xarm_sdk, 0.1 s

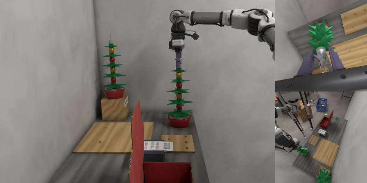R 827 -117 307, -1 0 -100, -56 83 0, 37. Base. Camera -64 919 512, 74 -63 -24, -66 -75 -4
arm.set_servo_cartesian([827.1, -117.4, 307.4, 179.8, -0.2, -146.1])
arm.set_gripper_position(284)
base.move(0.0, 0.0, 0.0)

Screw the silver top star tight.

arm.set_servo_cartesian([827.0, -117.6, 307.3, 179.8, -0.2, -146.0])
arm.set_gripper_position(436)
base.move(0.1, 0.0, 0.0)
